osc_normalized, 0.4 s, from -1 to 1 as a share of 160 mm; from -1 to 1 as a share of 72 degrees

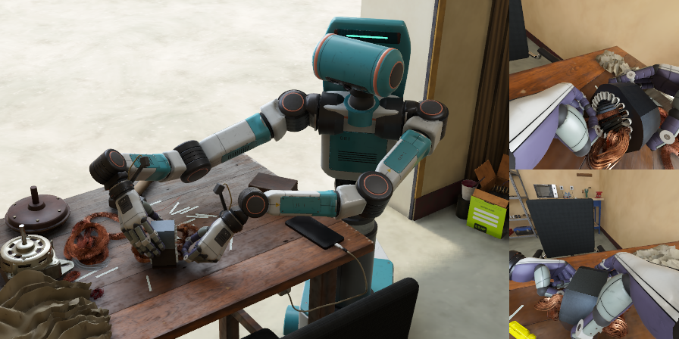R 615 -459 84, -14 60 -79, 97 24 0, 93, tips 13 -13 121, 22 104 119, 5 108 122, -12 109 117, -28 98 101. L 606 -409 37, -11 -85 -51, -97 -2 25, 0, tips 17 -43 103, 19 -55 103, 7 -32 70, -8 -28 65, -17 -31 56. Camera 2106 51 1145, -86 -16 -49, -18 98 0

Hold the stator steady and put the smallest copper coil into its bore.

[0.000, 0.000, 0.000, 0.000, 0.000, 0.000, -0.93, 0.009, -0.005, 0.000, -0.006, 0.007, 0.000, 0.000, 0.000, 0.000, 0.003, -0.013, 0.011, 0.000, 0.000, 0.000, 0.011, -0.047, 0.005, -0.025, 0.007, 0.005, 1.00, -0.002, -0.007, -0.006, 0.004, 0.006, -0.006, 0.000, 0.000, 0.000, 0.000, 0.000, 0.000, 0.000, 0.000, 0.000]
